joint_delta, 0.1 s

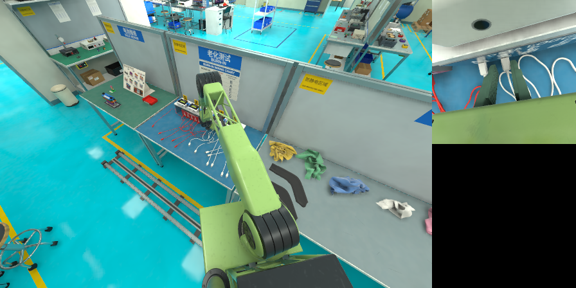R joints -8 76 85 85 -22 -39, 1012 40 44, 37 -33 -87, -67 -74 -1, 26. Torso joints 974. Base. Head -10 52. Camera 14 182 1088, 61 -11 -79, -17 -99 0

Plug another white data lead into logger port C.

R487479539402512555500 B500500500
